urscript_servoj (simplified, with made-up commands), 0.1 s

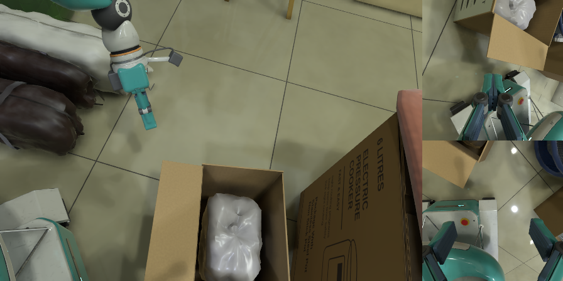R joints -4 13 117 -25 54 19, 410 -231 545, 0 0 -100, 0 -100 0, 96. L joints 12 50 85 20 52 -39, 553 165 405, -1 -59 -81, -23 -78 58, 0. Torso joints 97. Camera 453 -173 965, 31 37 -87, 87 -49 10
right: servoj([-0.0678, 0.2212, 2.0413, -0.4335, 0.9498, 0.3351])
right: rq_move(0)
left: servoj([0.2121, 0.8681, 1.4793, 0.3543, 0.9003, -0.6848])
left: rq_move(255)
set_torso([0.097])

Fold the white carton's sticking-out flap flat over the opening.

right: servoj([-0.0679, 0.2221, 2.0402, -0.4334, 0.9512, 0.3352])
left: servoj([0.2975, 1.0358, 1.2938, 0.4684, 1.0264, -0.8820])
left: rq_move(254)
